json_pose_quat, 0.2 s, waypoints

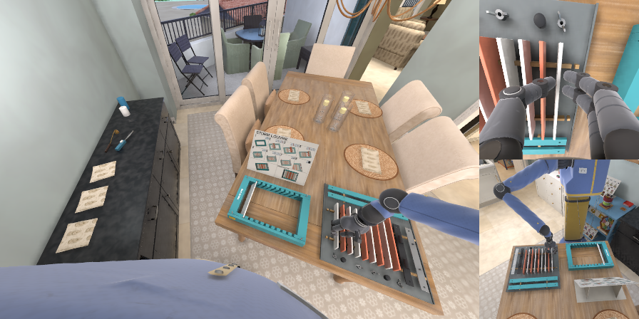R 561 -375 75, 0 5 -100, 1 100 5, 13, tips 0 -18 176, 15 17 178, -15 17 178. Base. Camera 129 19 976, 61 23 -76, 35 -94 -1
{"arm": {"position": [0.561, -0.375, 0.075], "rotation": [0.001, -0.003, -1.000, -0.023], "gripper": 0.013, "thumb": [0.000, -0.018, 0.176], "index": [0.015, 0.017, 0.178], "middle": [-0.015, 0.017, 0.178]}, "base": [0.000, 0.000, 0.000]}

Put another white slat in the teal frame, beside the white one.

{"arm": {"position": [0.562, -0.374, 0.063], "rotation": [-0.001, -0.002, -1.000, -0.021], "gripper": 0.011, "thumb": [0.000, -0.016, 0.176], "index": [0.015, 0.015, 0.178], "middle": [-0.015, 0.016, 0.177]}}
